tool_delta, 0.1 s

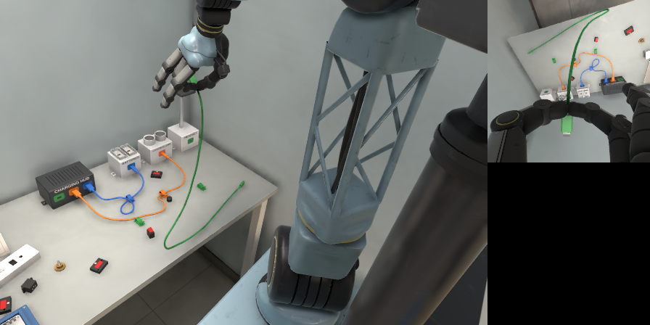R -79 386 854, -15 95 29, -85 2 -52, 0, tips 0 -13 158, 30 95 176, 0 8 161, -30 94 177. Base. Camera 879, 7 58 81, 99 -12 0

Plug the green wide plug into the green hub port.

R495526466498497487501t500514490i500500500m500477483r500500500
